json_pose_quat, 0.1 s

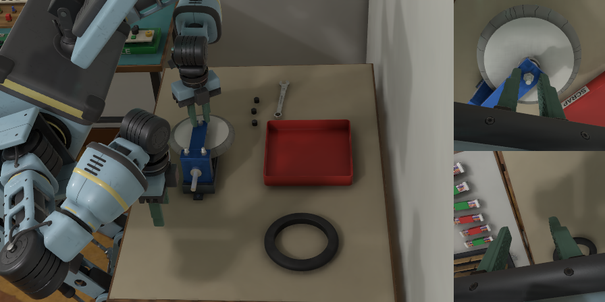R 357 -340 235, -1 0 -100, 0 100 0, 52. L 376 79 127, -1 0 -100, 86 51 -1, 24. Base. Camera 679 -1379 1322, -12 74 -66, 99 9 -9
{"right": {"position": [0.357, -0.340, 0.235], "rotation": [0.003, 0.000, -1.000, 0.000], "gripper": 0.052}, "left": {"position": [0.376, 0.079, 0.127], "rotation": [0.003, -0.497, -0.868, 0.003], "gripper": 0.024}, "base": [0.000, 0.000, 0.000]}

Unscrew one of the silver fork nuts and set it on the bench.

{"right": {"position": [0.357, -0.340, 0.236]}, "left": {"position": [0.375, 0.079, 0.124], "rotation": [-0.002, -0.497, -0.867, 0.000]}}
